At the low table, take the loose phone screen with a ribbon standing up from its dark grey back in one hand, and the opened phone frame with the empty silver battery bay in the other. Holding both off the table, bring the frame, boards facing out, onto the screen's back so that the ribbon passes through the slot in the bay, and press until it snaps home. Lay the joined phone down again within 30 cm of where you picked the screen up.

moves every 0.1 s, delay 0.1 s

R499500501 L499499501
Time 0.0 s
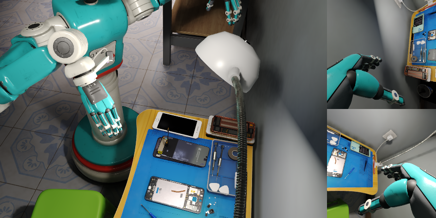C550 R471614343500600500562500421064t510492581i514569582m503570583r492570580l481569568e411601350 L533594406500600500438500579064t510508581i514431582m503430583r492430580l481431568e528590463

Lm500501500
Li499500500m500513499r500507501l500501501
Lt500500499i497500499m500529490r500528496l501516505
L499500500i497500498m501536475r501542478l504536497
Lt500500498i497500498m501527471r502534465l505540479
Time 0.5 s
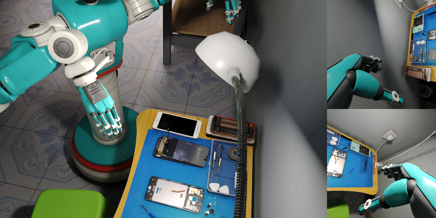C550 R471614343500600500562500421064t510492581i514569582m503570583r492570580l481569568e411601350 L533594406500600500438500579052t510507581i511431582m503459572r492458575l483449572e528590463

Lm501512479r501515471l503526470
Lr500503486l501507477
Lm500501496r500500497l500500490
Lm500500497r500500498
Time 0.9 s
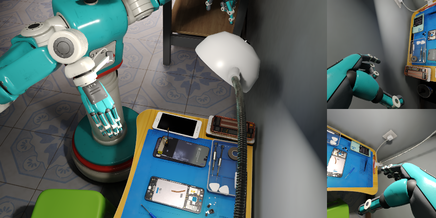C550 R471614343500600500562500421064t510492581i514569582m503570583r492570580l481569568e411601350 L533594406500600500438500579046t510507579i510431580m504471551r493474547l486474542e528590463

Rt505502501i500502499m500501500
Rt524517500i501506497m500506499r500503499 Ll500500499
Rt538538491i502516491m500515497r499509497l498503498 Lr500500499
Rt533554478i503520486m500522492r498519490l496506496 Lr500500499l500500499
Rt508559469i503518485m500523487r497520487l494511491 Ll500500499
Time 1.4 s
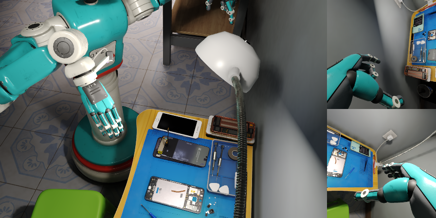C550 R471614343500600500562500421055t541516579i515580577m503581581r491576578l481570567e411601350 L533594406500600500438500579047t510507579i510431580m504471549r493474545l486474541e528590463

Rt492542474m500513491r498514489l494510490 Lr500500499
Rt486522487i501505495m500507494r499508492l496507492 Ll500500499
Rt490507497m500504496r499504496l498503496
Rt495503500 Ll501500499
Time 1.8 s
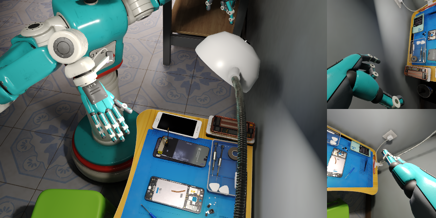C550 R471614343500600500562500421021t541566550i518594564m502599570r489594565l475579558e411601350 L533594406500600500438500579047t510507579i510431580m504471549r493474544l485474540e528590463

R496501499504501498500t496502500 L494509493t500497498i500503498
R492504497511503495500 L486525481501501500500t500485502i500515502m500500499r500499499
R489507496515504492500 L480535473501502501500t500499499i500502498m501500500r500499500
R488508495517504492500t500501499 L479537471501502501500t500492501i500507500
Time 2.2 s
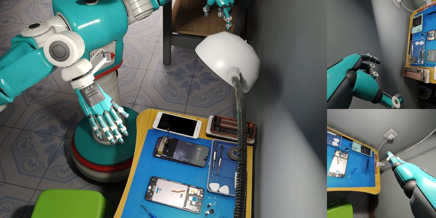C550 R469616342505599510560506420020t537568550i518595564m502601568r488596564l474580558e407604351 L530601401500600501439499579035t510500580i510439581m504471549r493473543l486474539e530592460

R488508496517504492500 L479537471501502501500t501476497i502524495m500500498r500500499l500500499
R488508496516504492500 L479538470501502501500t500495500i500505500m499500500r500501500l500499500
R488508496516504492500 L479538471501502501500t501483497i502515496m500500499r500500498l500500499
R488508496517504492500 L479537471501503501500t500512495i499487496m500500501r500500501l500500501e500503468
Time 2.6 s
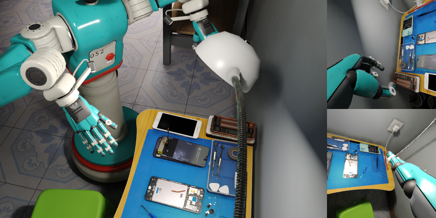C550 R464619341517593533556519419019t537569549i518595564m502601568r488596564l474580558e399608353 L521617388498600503441497581017t510488580i510451579m504471548r493474543l486474539e531593449

R489508496517505492500 L479537471501503501500t500516497i500483499
R489509496516505493500 L480537471501502501500t499519499i499481501r500500501
R489509497516504493500 L480538471501502501500
R489508497516504492500 L480538471502502501500i500497500
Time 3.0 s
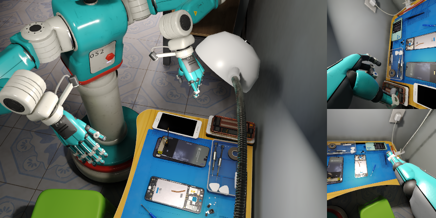C550 R460623339530579553554532422019t537569549i518595564m502601568r488596564l474580558e393610356 L513634375497600505445494583039t510502577i510436578m504471549r493474544l486474540e530597434

R489508497516504492500 L480537472501502501500
R489509497517504492500 L480537472501502501500
R489509498517504492500 L481538472501502501500e482519466
R489509498516504492500 L481538473501502501500
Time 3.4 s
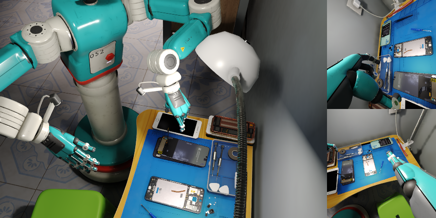C550 R456626338542559569554545429019t537569549i518595564m502601568r488596564l474580558e389612358 L504650362496600508447491584041t510504577i510434578m504471549r493473544l486474540e523604418

R489509497516504493500 L483537476
R489509497516504493500 L486538480500501501500
R489509498516504492500 L488538483501501501500
R490509499516504492500 L489538485
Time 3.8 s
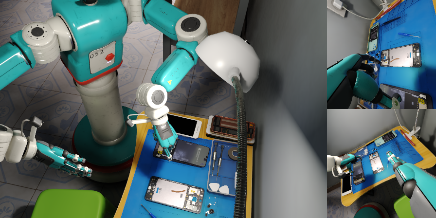C550 R451630336552536578555555437019t537569549i518595564m502601568r488596564l474580558e386614361 L497667352495599510449489585042t510504577i510434578m504471549r493473544l486474540e515615408

R490510498517504492500 L490539486500501500500
R490510498517504493500 L491539487500501501500
R492506499512503495500 L493528491
R496502501505502497500 L497512497500501500500
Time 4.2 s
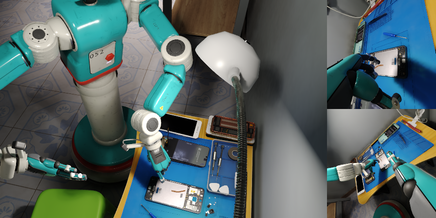C550 R447633335559511580558563448019t537569549i518595564m502601568r488596564l474580558e385615361 L493684345494599511450488586042t510504577i510434578m504471549r493473544l486474540e505626404

hold
L500499502
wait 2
R500499502
R500499504 L500498503
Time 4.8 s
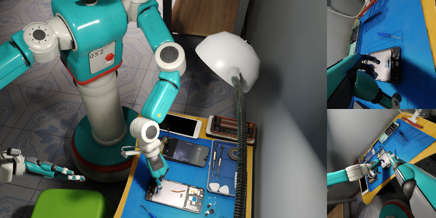C550 R446634335560508579559563449019t537569549i518595564m502601568r488596564l474580558e385615362 L492685345494599511451488586042t510504577i510434578m504471549r493473544l486474540e504627403

L500497504
L500498503
hold
hold
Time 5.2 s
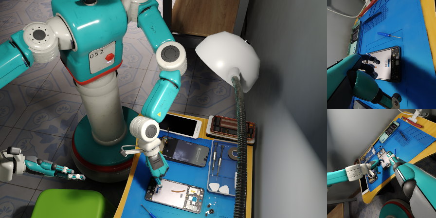C550 R446633335560508579559563449019t537569549i518595564m502601568r488596564l474580558e384615362 L492685345494599511451488586042t510504577i510434578m504471549r493473544l486474540e505627404

hold
L500501502
L500503502
L500505502
L500505502e495510502
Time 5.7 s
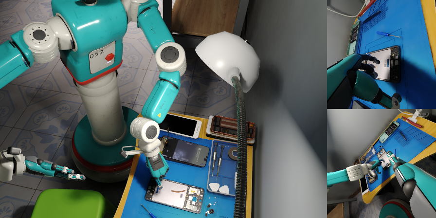C550 R446633335560508579559563449019t537569549i518595564m502601568r488596564l474580558e384615362 L492686345494599511451488586042t510504577i510434578m504471549r493473544l486474540e504628404

L499504502e495511502
L500504502e496509501
L500504502e496508500
L500503502e496507501
